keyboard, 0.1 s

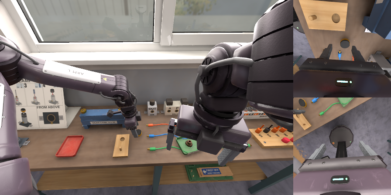R 116 268 138, 0 100 0, 95 0 -31, 110. L -56 488 369, 17 99 1, -3 0 100, 64. Base. Camera 550, 0 60 80, 100 0 0

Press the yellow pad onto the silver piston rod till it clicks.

L> d1 f7 w4
